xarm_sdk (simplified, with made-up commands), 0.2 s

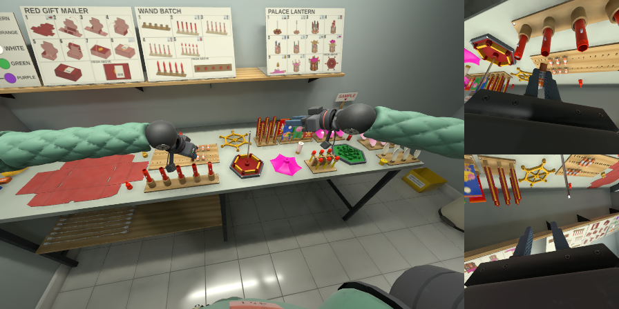R 649 -330 303, 78 46 -42, -51 86 0, 36. L 651 81 172, 47 -27 -84, 49 87 0, 12. Base. Camera 142 -14 612, 74 -11 -66, -15 -99 0
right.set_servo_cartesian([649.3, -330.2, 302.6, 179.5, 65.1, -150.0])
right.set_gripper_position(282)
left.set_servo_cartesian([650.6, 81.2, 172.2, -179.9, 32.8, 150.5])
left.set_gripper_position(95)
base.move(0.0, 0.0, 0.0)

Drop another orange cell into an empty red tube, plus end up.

right.set_servo_cartesian([649.8, -330.4, 302.1, 179.6, 65.1, -149.9])
left.set_servo_cartesian([649.9, 81.1, 159.8, -180.1, 33.2, 150.3])
left.set_gripper_position(1)
base.move(0.0, 0.1, 0.0)
